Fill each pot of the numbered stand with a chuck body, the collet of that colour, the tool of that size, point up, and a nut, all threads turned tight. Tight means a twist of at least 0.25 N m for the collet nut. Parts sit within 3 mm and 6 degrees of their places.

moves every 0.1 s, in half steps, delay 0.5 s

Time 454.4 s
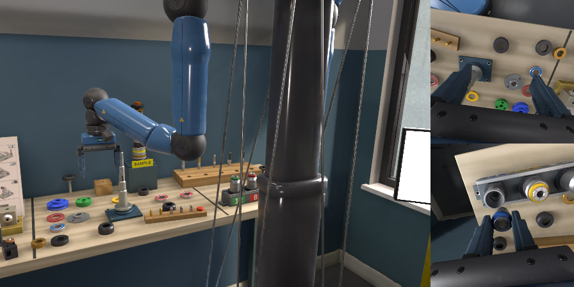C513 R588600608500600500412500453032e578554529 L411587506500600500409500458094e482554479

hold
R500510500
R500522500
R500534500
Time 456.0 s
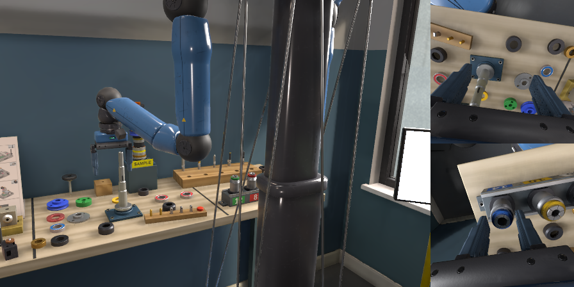C513 R592607606500600500412500453044e578554527 L421586514500600500409499458094e486553477

R447498595500526500500 L585480467
R451500586502524500500 L575488460
R458500572502522501500 L564498456
R470502548502514501500 L547504464
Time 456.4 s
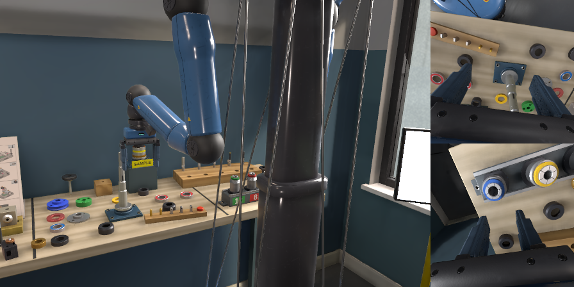C513 R585604618500600500407500464044e579553536 L442584519499600500409499458094e494551466

R484502528500508500500 L529506477
R493502512500504500500 L514504488
hold
L500500500
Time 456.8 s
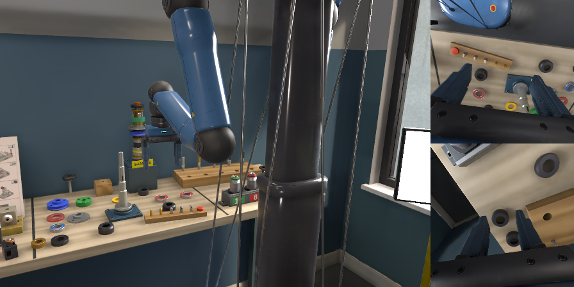C513 R573604638500600500402500483037e577548556 L460581512499600500409499458094e500546449

hold
hold
hold
B501498505
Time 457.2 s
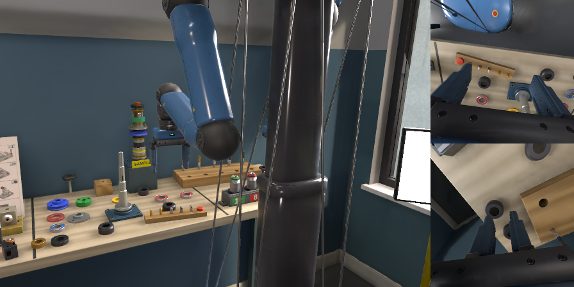C513 R570604643500600500401500489026e575545564 L465582507500600500409500458094e502541439

B503492518
R500500502 B507483535
B510474550
B512470558
L506498507 B513469560
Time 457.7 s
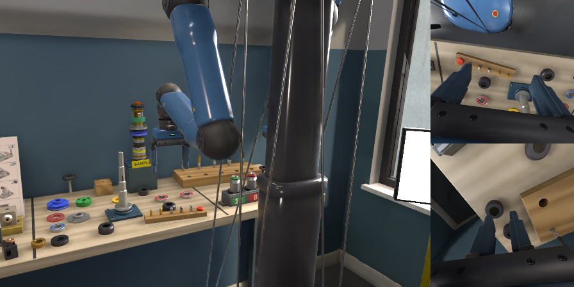C513 R570604643500600500401500488026e575545563 L465582507500600500409500458094e502541439

B512472556
L498500499 B509477546
B506486531
hold
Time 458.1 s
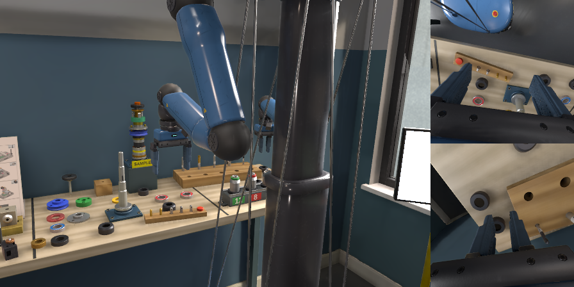C513 R559604650500600500402500479026e572545572 L468582505500600500414500449094e512541441

hold
hold
hold
hold
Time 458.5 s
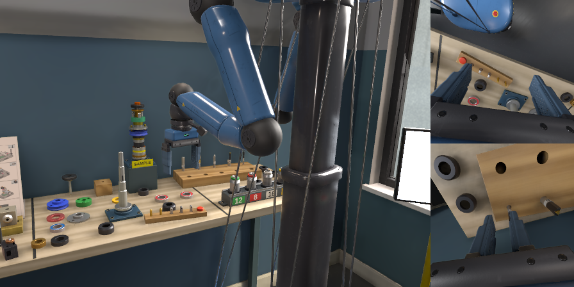C513 R541605663500600499407500463026e566545587 L475582505499600500424499435094e528541447

hold
hold
hold
hold
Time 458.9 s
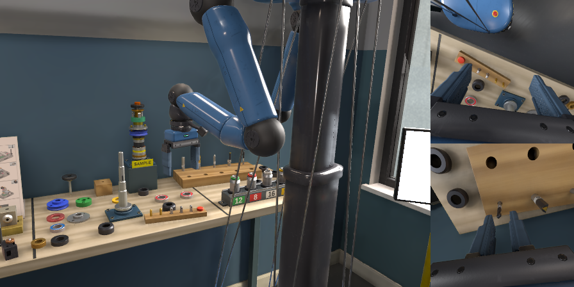C513 R537604663500600500408500461026e564545588 L475582503500600500425500434094e530541448

hold
R504508499
R508524500
R506548501
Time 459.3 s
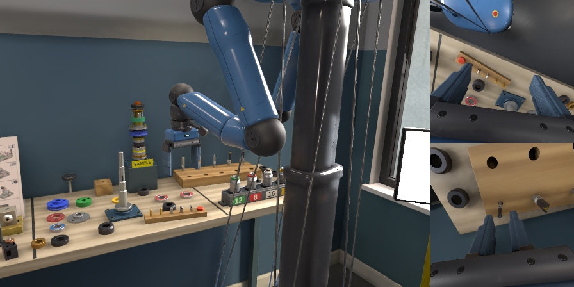C513 R537604664500600500408500461026e565545588 L475582504500600500425500434094e530541448

R502562501
R500550500
R500528500502500500474
R500512500
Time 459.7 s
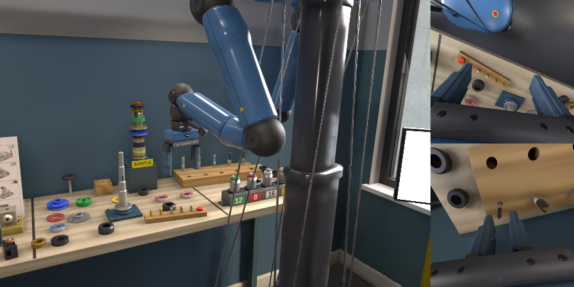C513 R537605663500600500408500461026e565545588 L475582503500600500425500434094e530541448

R500504498
hold
hold
hold
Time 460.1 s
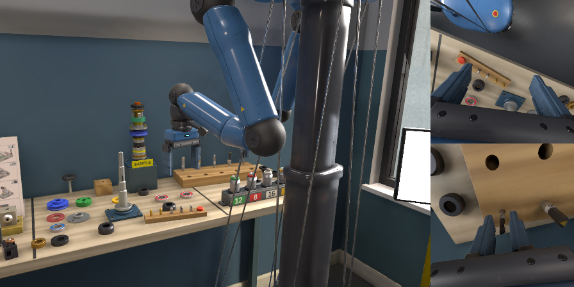C513 R538616664500600500408500461026e565545589 L475582504500600500425500434094e530541448

hold
hold
hold
hold
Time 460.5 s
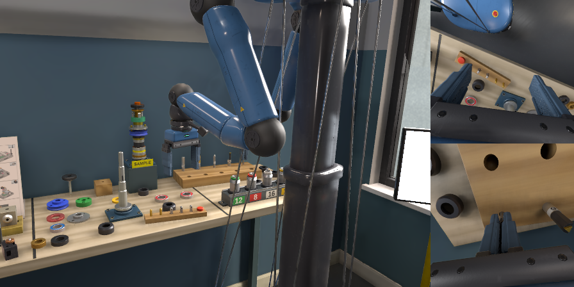C513 R538618663500600500408500461007e565545589 L475582504500600500425500434094e530541448

R502502501
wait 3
R500484502
R500466502
R500452500
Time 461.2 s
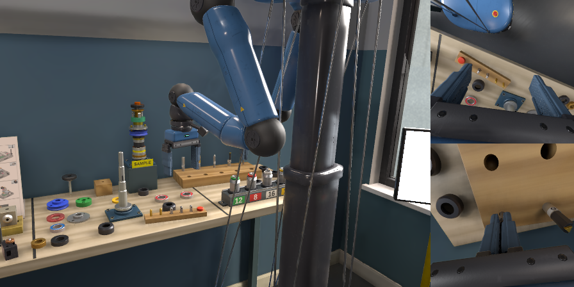C513 R538618663500600500408500461007e565545589 L475582504500600500425500434094e530541448

R501446496
R500444484
R500446465498498500500
R499450436
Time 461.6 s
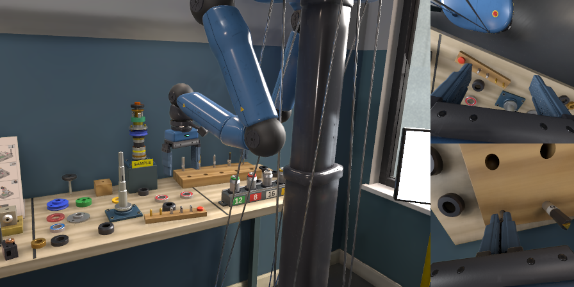C513 R538615664500600501408500461007e565545589 L475582504500600500425500434094e530541448

R499454412500498500500
R500462397500496500500
R501470393
R501476391498498500500
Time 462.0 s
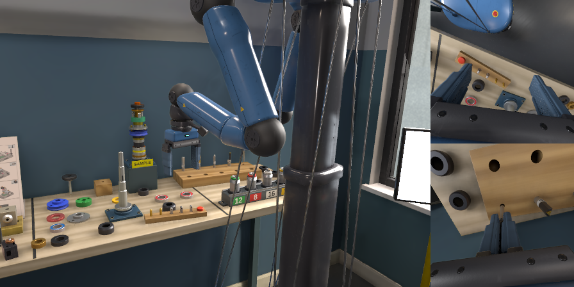C513 R538604661500600501408500461007e565546587 L475582504500600500425500434094e530541448

R501482391498498500500
R501486391498496499500
R501490391
R501492391500498500500
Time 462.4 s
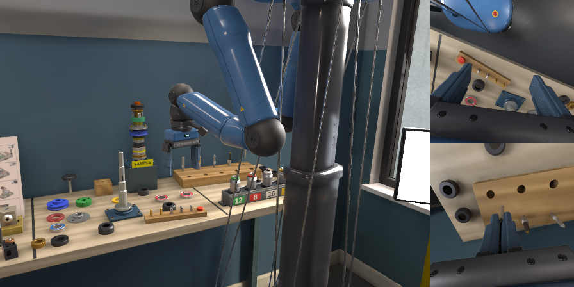C513 R538594642500600501409500458007e569551572 L475582504500600500425500434094e530541448

R502494388500496500500
R502498387498496500500
R501500391
R501502401498498500500
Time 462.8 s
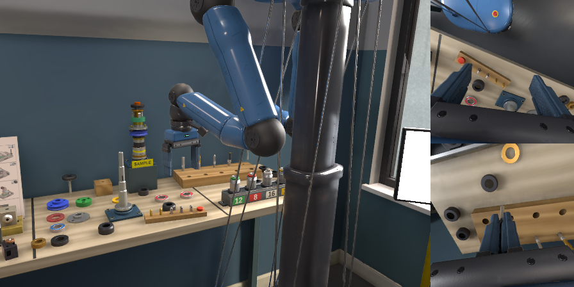C513 R539590618500600501410501456007e577554554 L475582504500600500425500434094e530541448

R500504416
R499506443
R498506467
R498504484
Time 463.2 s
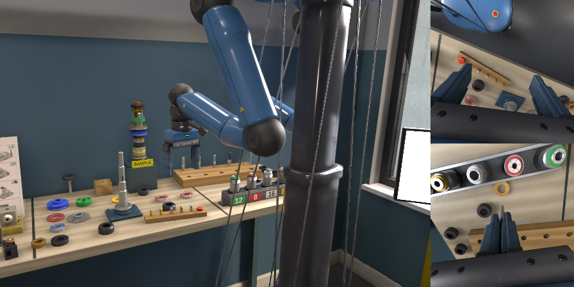C513 R539589594501600501411501454007e590552539 L475582504500600500425500434094e530541448

hold
R500502500500498500500
hold
hold
